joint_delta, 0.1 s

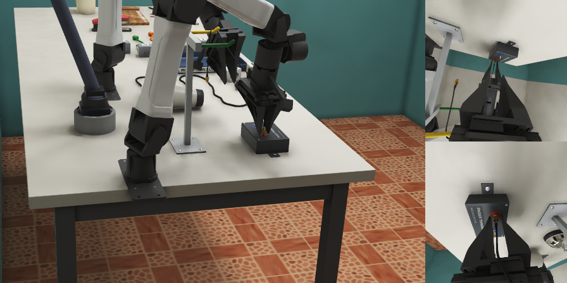R joints 20 13 104 61 78 -81, 366 -196 52, -6 20 -98, -98 -20 1, 20. L joints 41 2 117 14 61 -23, 328 -25 120, 16 -79 -59, 98 21 -1, 23. Camera -180 -1631 634, 26 89 -38, 96 -27 4

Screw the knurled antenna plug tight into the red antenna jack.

R500511488548500293500
